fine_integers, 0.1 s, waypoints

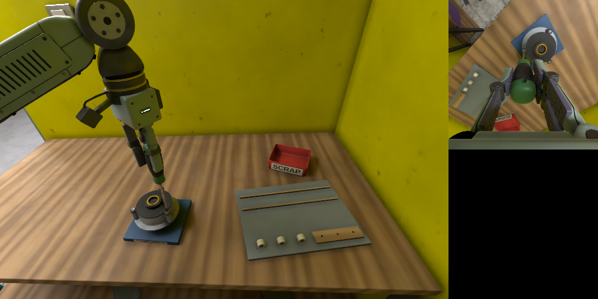R 630 105 247, 0 0 -100, 41 91 0, 31. Base. Camera 359 -165 511, 75 30 -58, 33 -94 -6
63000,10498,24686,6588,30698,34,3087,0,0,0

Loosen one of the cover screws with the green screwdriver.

63074,10513,24301,6300,30836,66,2162,-33,-18,-2
